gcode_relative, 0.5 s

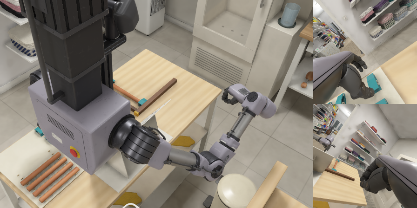R 602 -248 1143, 17 47 -86, 29 81 50, 0, tips 15 41 124, 21 51 125, 5 49 125, -12 41 60, -27 39 55. L 381 472 866, 0 6 -100, 1 -100 -6, 58, tips 14 -11 125, 24 -83 125, 5 -84 126, -11 -40 66, -27 -37 59. Base. Camera -467 -627 2231, 56 40 -73, 62 -78 5

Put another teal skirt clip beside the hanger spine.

T1 G91 G1 X0.0 Y0.0 Z0.0 A0.0 B0.0 C0.0 S0.1
T2 G91 G1 X-0.6 Y1.1 Z-37.0 A-0.1 B0.5 C-0.5 S57.6
